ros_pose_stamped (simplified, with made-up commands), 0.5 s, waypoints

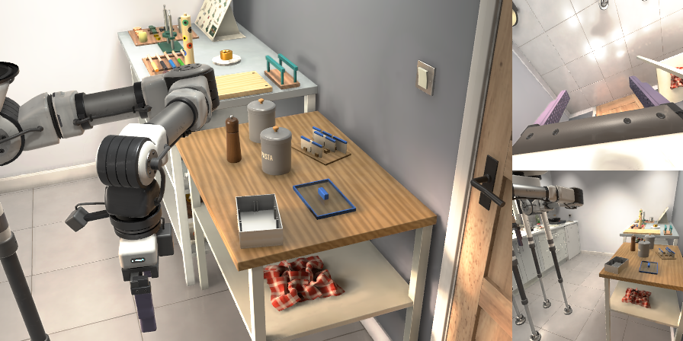R 504 -322 299, 0 0 -100, 0 100 0, 110. Base. Camera 589 -1001 864, 10 87 -48, 99 -14 -4
pose: {position: {x: 0.5037, y: -0.3224, z: 0.2988}, orientation: {x: 0.000, y: 1.000, z: 0.001, w: 0.000}}
gripper: {position: 0.1100}
base: {forward: 0.0000, left: 0.0000, turn_left: 0.000}

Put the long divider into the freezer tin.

pose: {position: {x: 0.5041, y: -0.3219, z: 0.2988}, orientation: {x: 0.000, y: 1.000, z: 0.000, w: 0.000}}
base: {forward: 0.0136, left: 0.0367, turn_left: 0.000}
